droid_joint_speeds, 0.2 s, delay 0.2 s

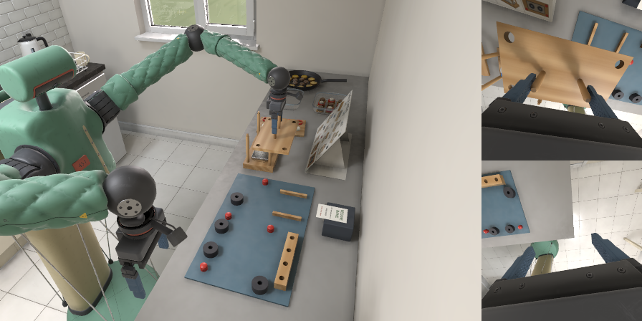R joints -14 124 24 106 123 -86 27, 653 -489 1311, 0 0 -100, 0 -100 0, 110. L joints 124 52 -123 96 -71 82 32, 809 379 1153, 1 0 -100, -9 -100 0, 97. Torso joints 689. Base. Camera 935 -865 1900, -18 78 -60, 98 21 -3

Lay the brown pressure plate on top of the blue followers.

[-0.01, 0.00, 0.00, 0.00, 0.00, 0.00, 0.00, 0.00, -0.02, 0.43, 0.15, 0.09, -0.21, 0.24, -0.20, 0.21, 0.002, 0.000, 0.000, 0.00]
